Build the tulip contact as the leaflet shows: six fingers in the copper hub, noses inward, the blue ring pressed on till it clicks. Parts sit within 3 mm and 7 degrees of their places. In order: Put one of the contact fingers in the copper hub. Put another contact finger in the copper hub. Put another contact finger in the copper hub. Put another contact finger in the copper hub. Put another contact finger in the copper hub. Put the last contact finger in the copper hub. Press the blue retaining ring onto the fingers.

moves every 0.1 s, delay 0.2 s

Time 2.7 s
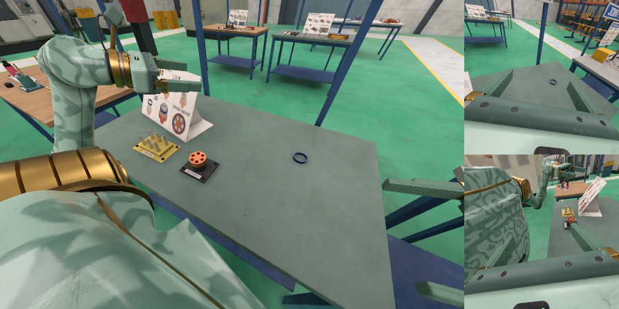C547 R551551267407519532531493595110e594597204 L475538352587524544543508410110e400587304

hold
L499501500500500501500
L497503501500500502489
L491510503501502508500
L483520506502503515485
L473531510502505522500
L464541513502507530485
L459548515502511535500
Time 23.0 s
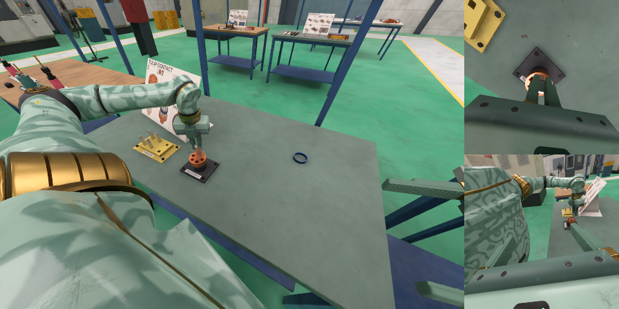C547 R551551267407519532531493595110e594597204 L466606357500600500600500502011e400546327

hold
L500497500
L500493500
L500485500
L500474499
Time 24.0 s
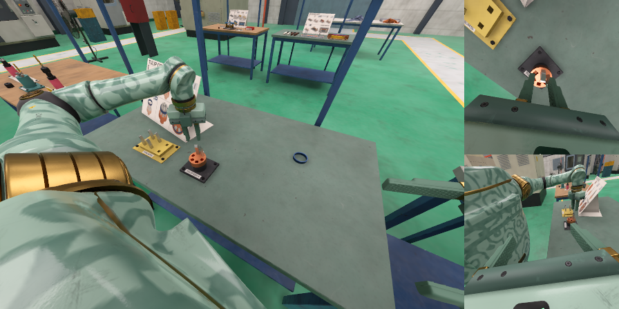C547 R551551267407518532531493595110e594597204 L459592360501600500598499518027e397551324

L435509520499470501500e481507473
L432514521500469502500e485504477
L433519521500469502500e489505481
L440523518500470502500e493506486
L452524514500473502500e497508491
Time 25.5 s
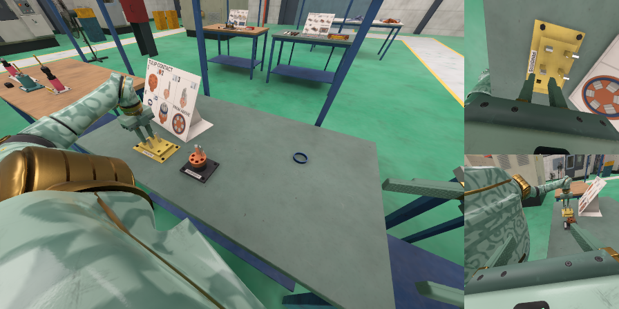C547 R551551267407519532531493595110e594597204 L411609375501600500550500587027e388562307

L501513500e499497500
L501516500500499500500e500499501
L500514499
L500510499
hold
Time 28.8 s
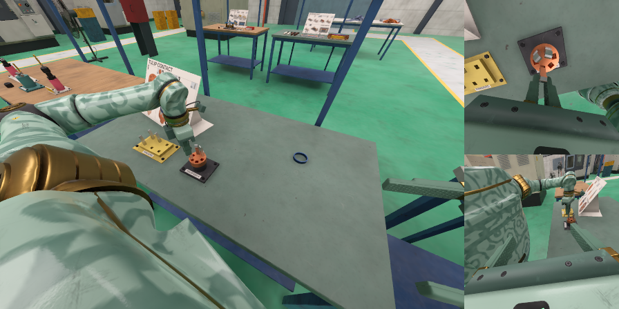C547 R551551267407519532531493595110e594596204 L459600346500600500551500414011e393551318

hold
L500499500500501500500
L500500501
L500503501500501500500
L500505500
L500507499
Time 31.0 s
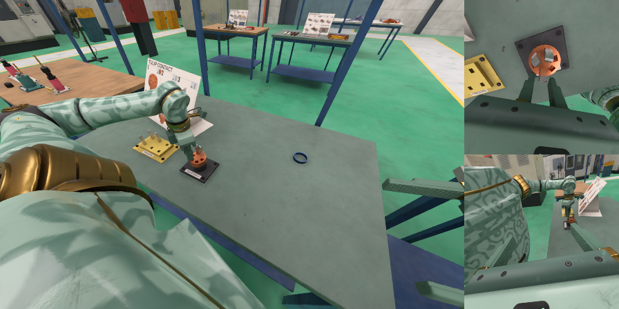C547 R551551267407519532531493595110e594597204 L459604347500600500550500413027e393551318

L493471506500508500500
L484478514500515500500
L469489527500522500500
L457499538500528501500
L451506544500530501500
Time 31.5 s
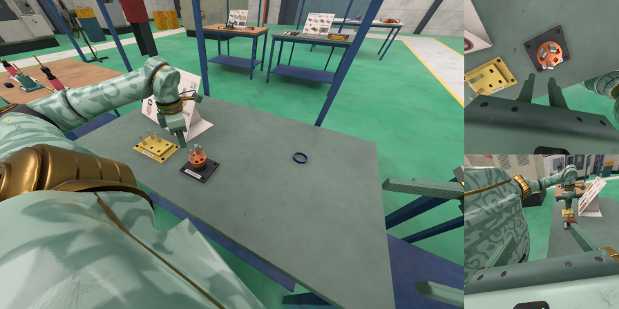C547 R551551267407518532531493595110e594597204 L452592354501600500530499405027e391551316

L449511546501531501500e498503496
L448516545501531501500e502504502
L449521544501531501500
L459524536501527501500
L470523526501523501500e506502507
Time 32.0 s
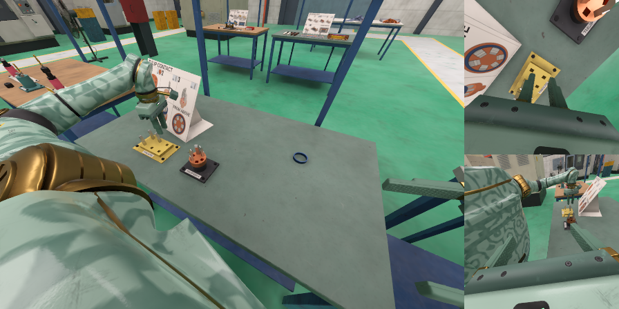C547 R551551267407519532531493595110e594597204 L423601380501600499467499406027e391551315

L483519514502514501500
L493515506502506501500
L498509501
L500504500
hold
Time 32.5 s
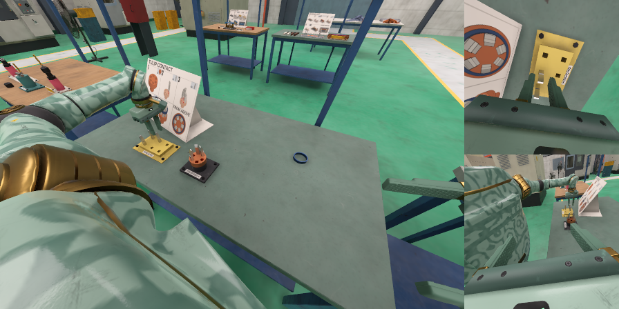C547 R551551267407519532531493595110e594597204 L417609386501600500450500413027e393552318

hold
hold
L499503500
L499508500
L499513500
L499516500
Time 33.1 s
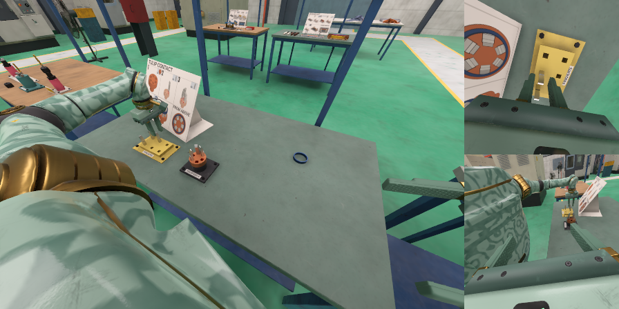C547 R551551267407519532531493595110e594597204 L417610386501600500450500413027e393552318

L499514500500500500500
L500510500
L500505499
hold
hold
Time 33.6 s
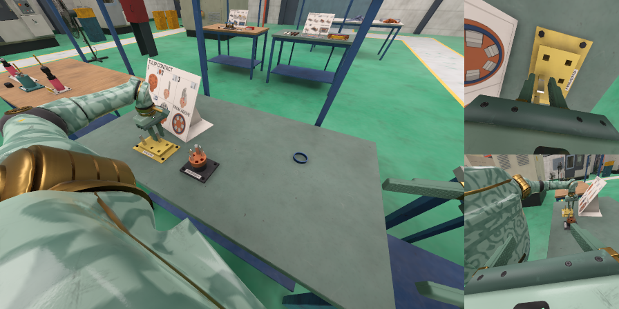C547 R551551267407519532531493595110e594597204 L417617386500600500451500413027e393553318

L500499500500500500473
hold
hold
hold
hold
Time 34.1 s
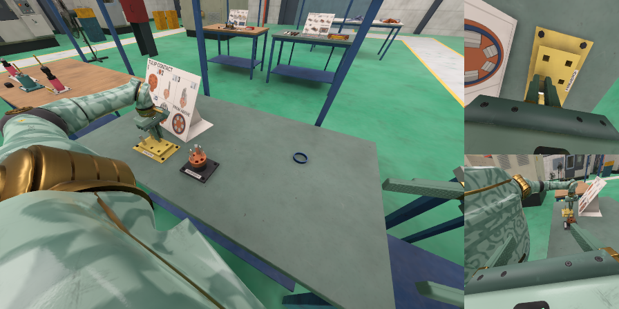C547 R551551267407519532531493595110e594597204 L417617386500600500451500413011e393553318

hold
L500494500
L500486500
L501471498500496500500
L504456497500490500500
L508448494500479500500
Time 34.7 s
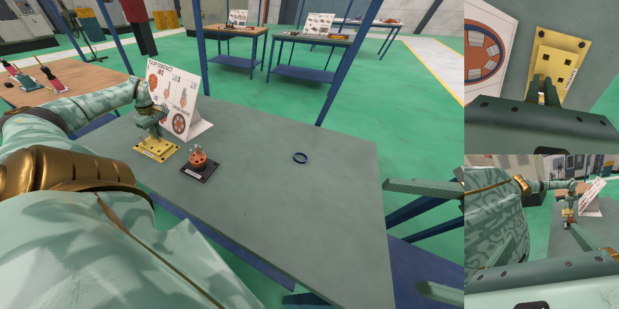C547 R551551267407519532531493595110e594597204 L416613386500600500451500413011e393552317

L512447491499468500500
L517449488499458500500
L522454484499452499500
L525470481499450499500
L528484480499448500500
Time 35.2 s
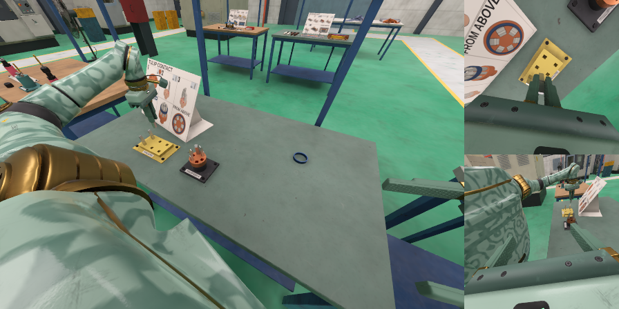C547 R551551267407519532531493595110e594597204 L423586381500600501505501400011e392549318

L529494479499448500500e501502501
L529497479500448499500e499499499
L528499479500449499500e501500501
L528499478499449499500e502499503
L528499479499449499500
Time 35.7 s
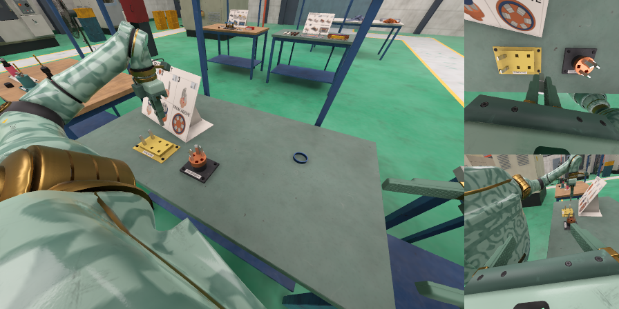C547 R551551267407519532531493595110e594597204 L438580370500600501586500449011e393550319

L528500479499449499500
L527500480499449499500
L525500481499450500500
L522503484499453500500e504497506
L517510487499459499500e503500503
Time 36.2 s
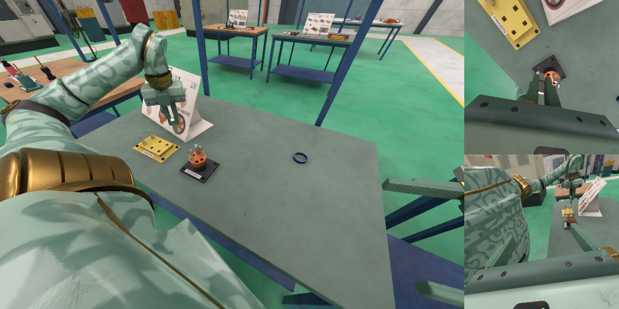C547 R551551267407519532531493595110e594597204 L452580359500600500591499542011e396549322

L510523491500469499500e501508499
L505534495500480500500e498511496
L503538497500490499500
L501536499500497499500
L500524499
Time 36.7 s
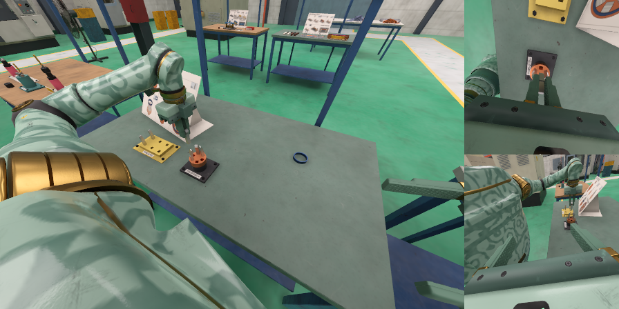C547 R551551267407519532531493595110e594596204 L459593354500600500550500586011e396553322

L499513499500500500500
hold
L500501500
hold
L500499500
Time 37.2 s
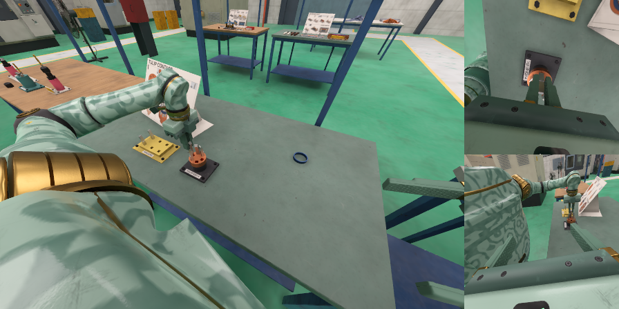C547 R551551267407519532531493595110e594596204 L459601354500600500550500587011e396555320

hold
hold
L501500499
hold
L501502500
L501504500500500499500
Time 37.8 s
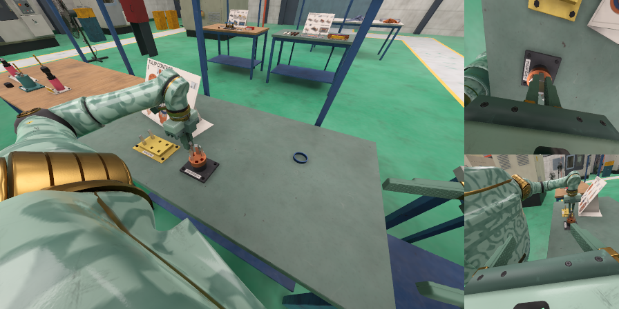C547 R551551267407519532531493595110e594596204 L459601354500600500550500586011e396555321

L501506499
L500508499
L500508500
L500507500
L500504500
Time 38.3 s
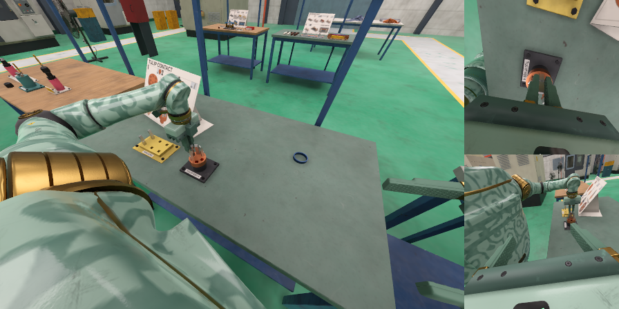C547 R551551267407519532531493595110e594596204 L460605354501600500550500586011e396556320

L500502499
hold
hold
L500500500500500500516
hold
hold
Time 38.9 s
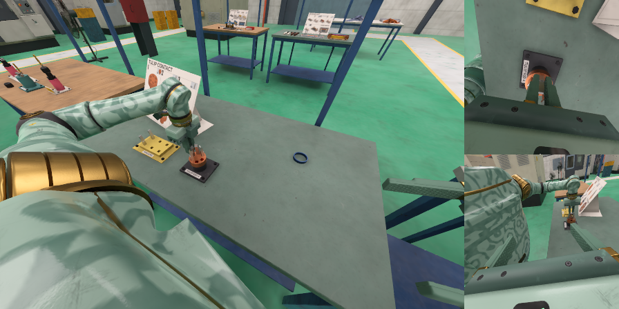C547 R551551267407519532531493595110e594596204 L460606354501600500550500587028e396556320

hold
hold
L499496499
L499491499
L500480500
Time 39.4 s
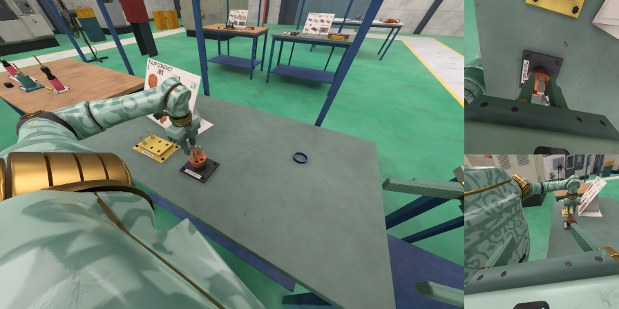C547 R551551267407519532531493595110e594596204 L460606354501600500550500587027e395556320

L499470501
L491467504
L480471508
L465482515
L452493521e487502482
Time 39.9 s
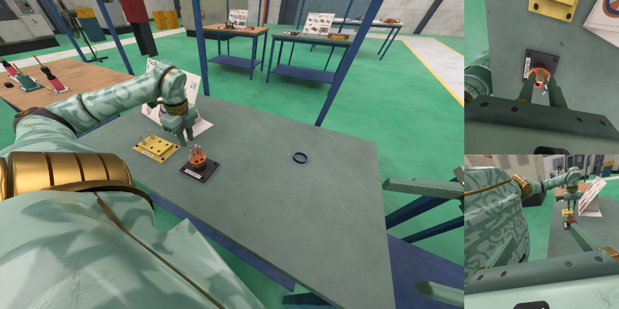C547 R551551267407518532531493595110e594596204 L455591356502600500550499586027e395554320

L444500524e486497481
L440504526e488497483
L439510527e492501487
L439515527500500502500
L441521525
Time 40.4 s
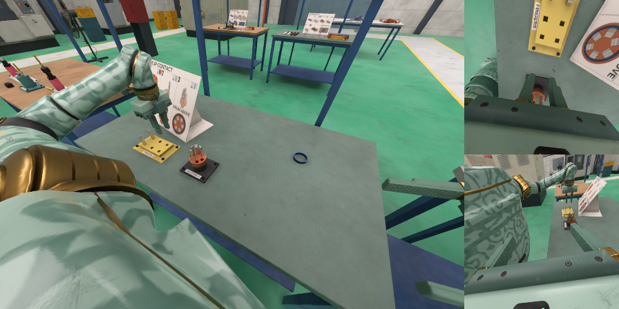C547 R551551267407519532531493595110e594597204 L429591368502600500550499587027e388555311

L445526523
L459527517501499501500
L474525511
L486520505
L494515501
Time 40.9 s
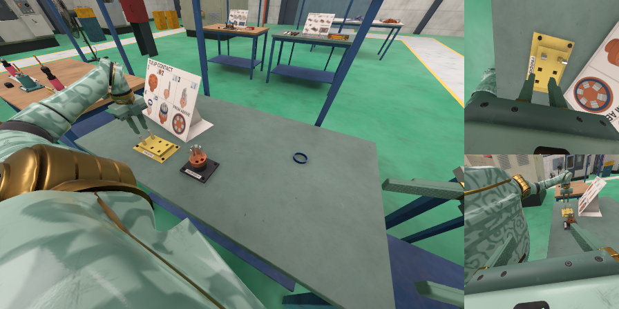C547 R551551267407519532531493595110e594597204 L402605380502600499550500587027e389557310

L498509500
L500504500
L500501500
hold
hold
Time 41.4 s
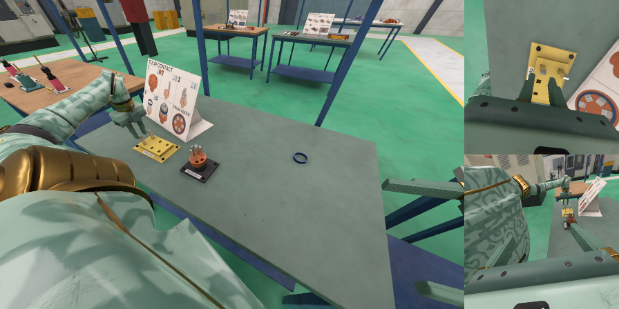C547 R551551267407519532531493595110e594597204 L401609381501600500549500587027e389558310

L500504500
L500508500500500501500
L500513499
L501515499
L500513500
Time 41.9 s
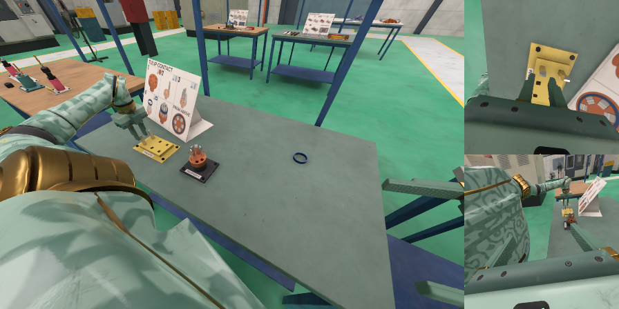C547 R551551267407519532531493595110e594597204 L401614381500600500549500587027e389560310

L500509500
L500505499
hold
hold
L500499500500500500473
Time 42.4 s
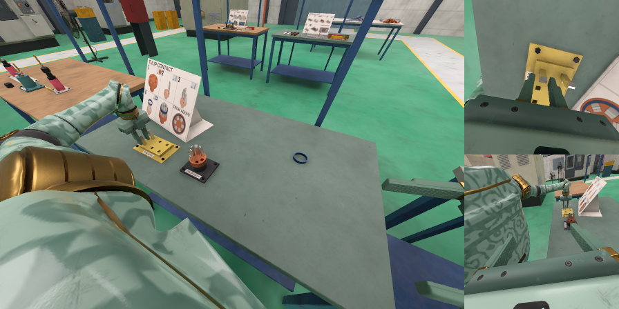C547 R551551267407519532531493595110e594597204 L401617381500600500549500587027e390561310

hold
hold
hold
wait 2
L500494499
L500485499
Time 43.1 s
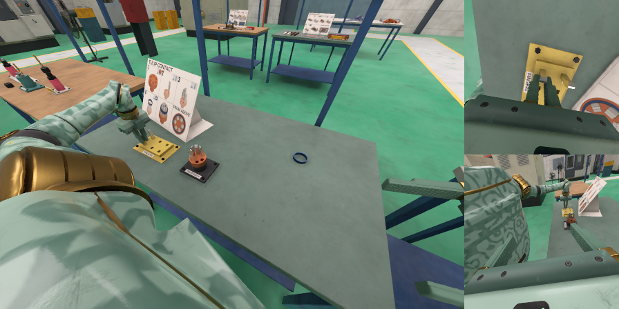C547 R551551267407519532531493595110e594597204 L401617381500600500549500587011e390561310

L503469499
L507455497
L517448492
L529448486
L543452480
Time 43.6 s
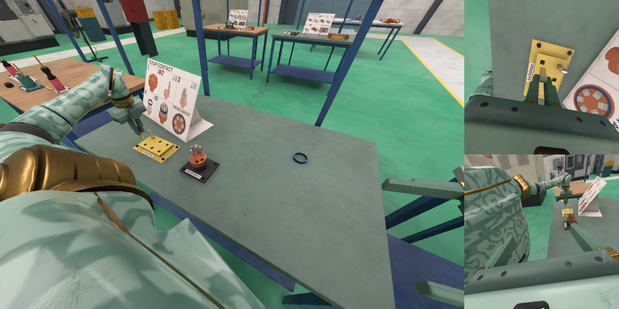C547 R551551267407519532531493595110e594597204 L405599379500600500549500587011e388555310

L553461475
L559476472499501499500
L561490471
L562497471
L561499471
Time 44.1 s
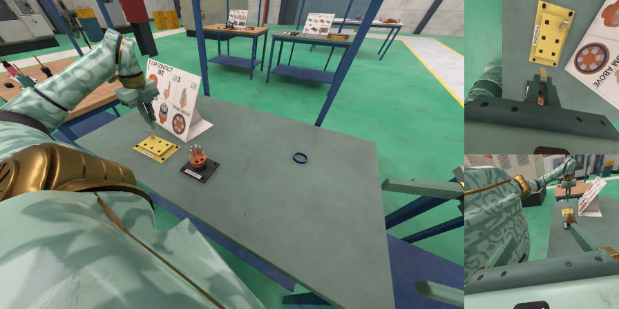C547 R551551267407519531531493595110e594597204 L433582366499600501550500587011e389551313

L562499470
L560499471
L552501475
L542505480500500498500
L528516486
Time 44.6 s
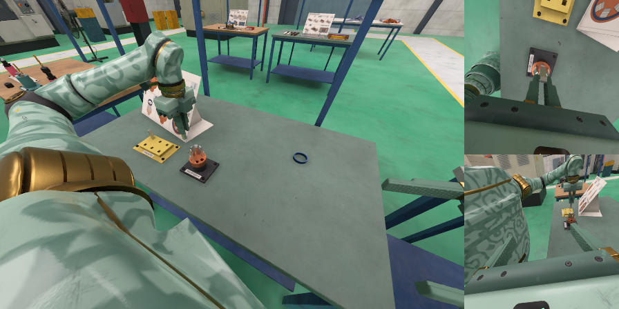C547 R551551267407519532531493595110e594597204 L464582351499600500550501586011e399544326

L515527492
L506534496
L502535498
L500525499
L500514499
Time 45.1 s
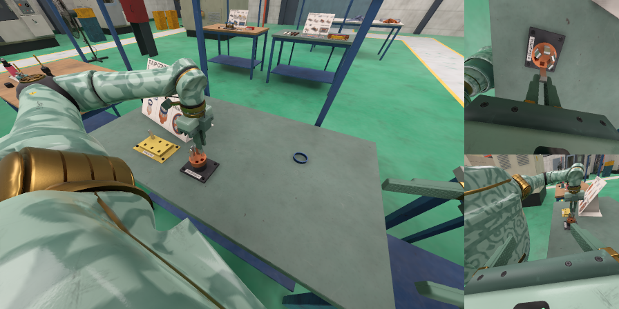C547 R551551267407519532531493595110e594597204 L473598346500600500550500586011e402541329

L500506499
hold
hold
L499499500
L499500500500500501500
L499503500
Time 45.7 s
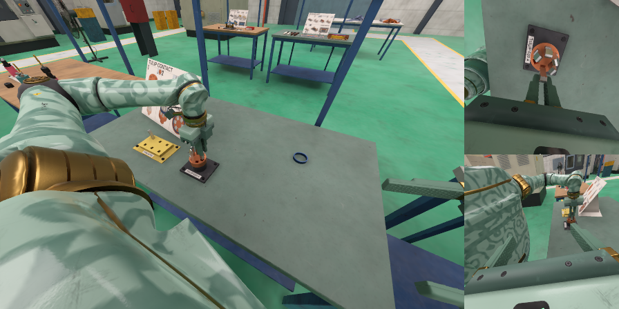C547 R551551267407519532531493595110e594597204 L472601346501600500550500586011e402542329

L499505500
L499507500
L499509500
L500509500
L500507499
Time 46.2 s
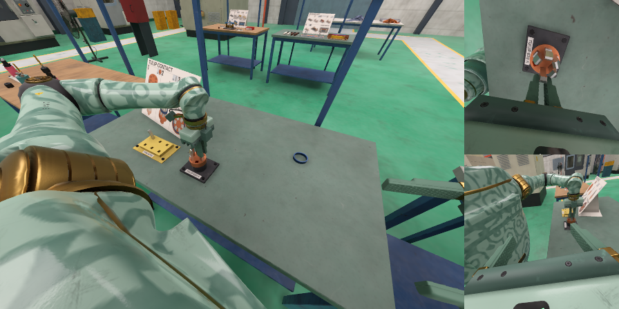C547 R551551267407519532531493595110e594597204 L472604347500600500550500586011e403542329

L499504499
hold
L500501500
hold
hold
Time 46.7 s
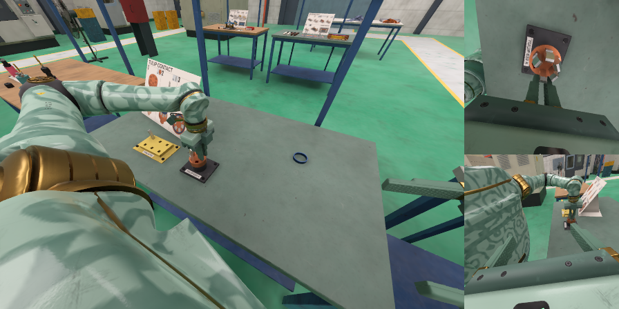C547 R551551267407519532531493595110e594597204 L472606347500600500550500586011e403542330

L499502500500500500516
hold
hold
hold
L500498499
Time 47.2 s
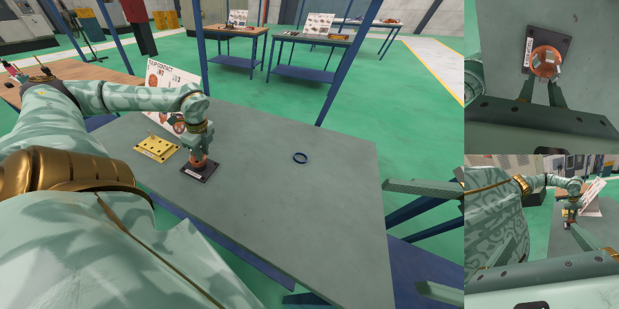C547 R551551267407519532531493595110e594597204 L472607347499600500550500586027e403542330

L500495499
L500490500
L500479500
L499468501
L492466504
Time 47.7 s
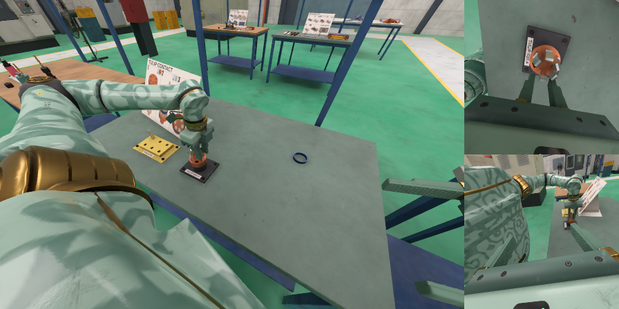C547 R551551267407519532531493595110e594597204 L472602347500600500550500587027e402542329

L484471510500500500500
L471484519
L458494528e484518482
L449499533
L444500536
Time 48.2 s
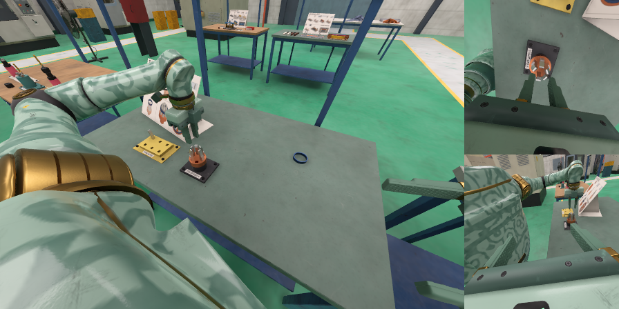C547 R551551267407519532531493595110e594597204 L460590355501600500550500587027e396548323

L442501538
L442503539
L441508539
L442513538
L447519534
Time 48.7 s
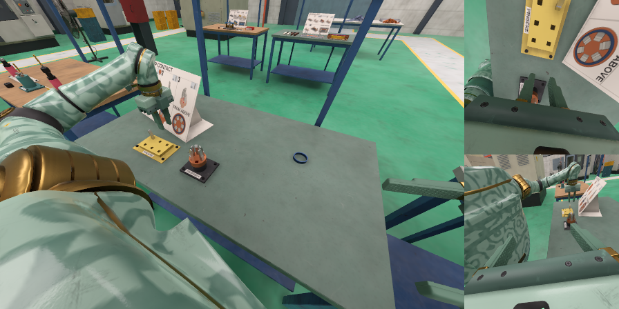C547 R551551267407519532531493595110e594597204 L426592378501600499550500587027e392552316

L453524531
L464527523
L477526515
L488521508501499501500
L495516503
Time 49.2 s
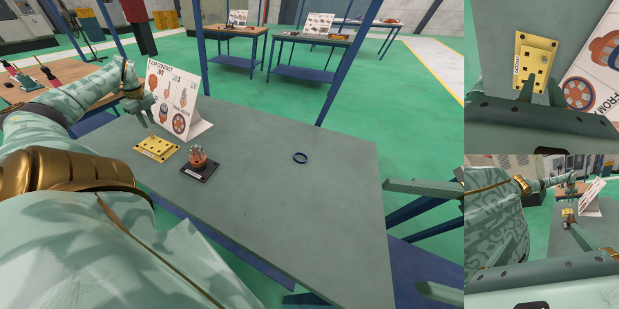C547 R551551267407519532531493595110e594597204 L408605391501600499550500587027e394551320

L499510500501500501500
L500504500
L500501500
hold
hold
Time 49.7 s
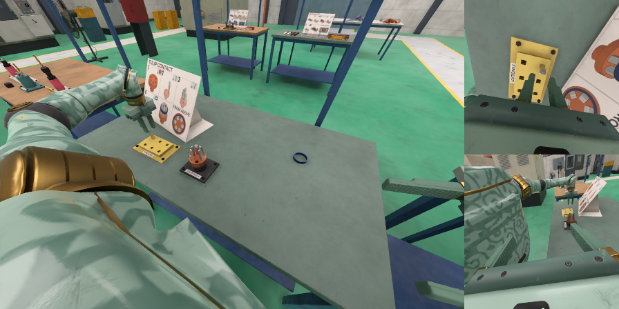C547 R551551267407519532531493595110e594597204 L407609391500600500550500587027e395551320

hold
L500504499
L500508499
L499513500
L499516500
L500514500e501497502
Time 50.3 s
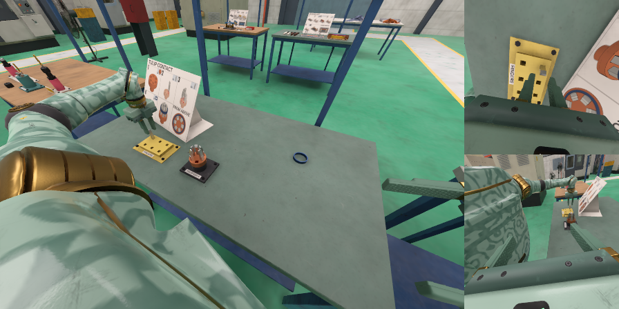C547 R551551267407519532531493595110e594597204 L407613391500600500550500587027e395552320

L500509499e500498501
L500504499
L500501500500500499500
hold
L500499499500500500473
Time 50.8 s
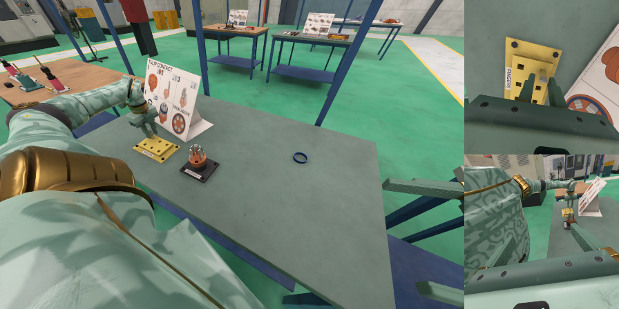C547 R551551267407519532531493595110e594596204 L407617391501600500550500587027e395551321

L500499499
hold
hold
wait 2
L500494500
L500486500
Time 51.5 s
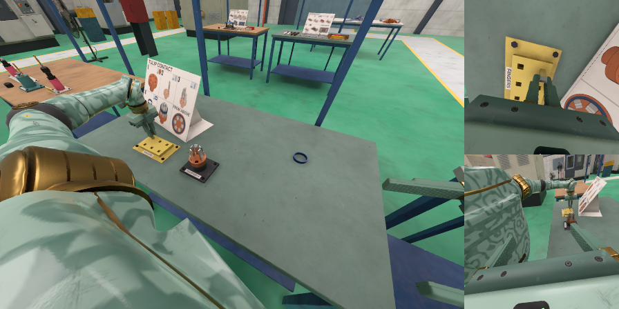C547 R551551267407519532531493595110e594596204 L407617391501600500550500587011e395552321

L502472498500502500500
L505458495500504500500
L514451488499509500500
L525448480499515500500
L536451471499520500500
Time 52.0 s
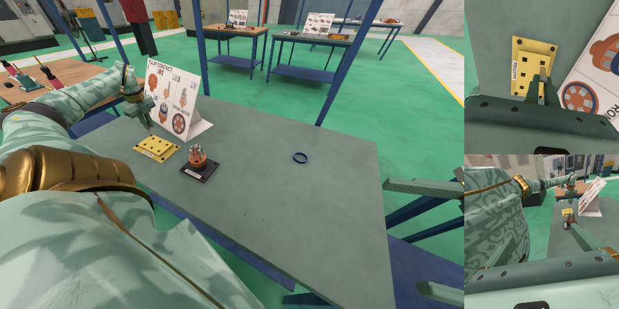C547 R551551267407519531531493595110e594596204 L411597388501600500558499581011e393550318

L544459464499522500500
L549474460499523500500
L551488458499523499500
L551496458499522499500
L551499458499522499500
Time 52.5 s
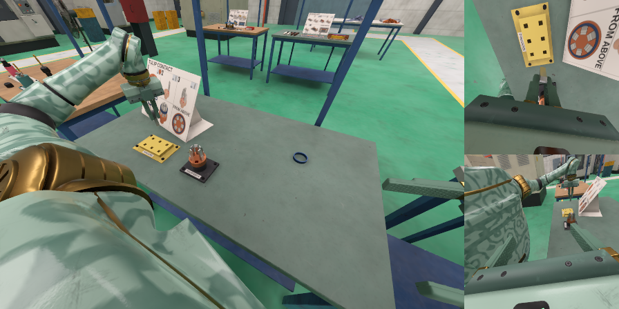C547 R551551267407519531531493595110e594596204 L436582367500600501586499551011e390549315

L551499458499523499500
L550499459499523499500
L543502464499522499500
L535507470499520499500
L523518480499514499500
